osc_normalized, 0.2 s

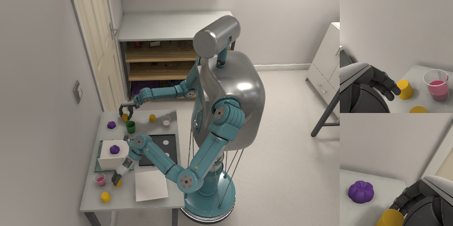R 548 -194 34, 26 24 -93, 85 -52 10, 36, tips 15 20 125, 21 70 126, 4 70 126. L 533 262 81, 34 -8 -94, -47 -88 -10, 57, tips 15 -11 124, 21 -83 125, 4 -83 125. Base. Camera 311 892 1118, -3 -71 -70, -100 5 -1

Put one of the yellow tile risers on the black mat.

[-0.002, 0.004, 0.189, 0.000, -0.006, 0.107, 0.59, 0.000, 0.007, 0.000, 0.000, -0.009, 0.000, 0.000, -0.006, -0.002, 0.000, 0.000, 0.000, 0.000, 0.000, 0.000, -0.20, 0.000, 0.000, 0.000, 0.000, 0.000, 0.000, 0.000, 0.000, 0.000, 0.000, 0.000, 0.000]
